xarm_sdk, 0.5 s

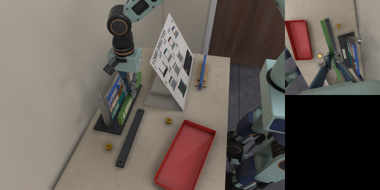R 552 126 236, 0 0 -100, 100 0 0, 11. Base. Camera 309 646 812, 24 -65 -72, -96 -29 -7
arm.set_servo_cartesian([551.9, 125.6, 236.5, 179.8, 0.2, 90.0])
arm.set_gripper_position(66)
base.move(0.0, 0.0, 0.0)

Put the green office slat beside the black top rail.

arm.set_servo_cartesian([502.0, 134.5, 130.1, 180.0, 0.0, 90.0])
arm.set_gripper_position(0)
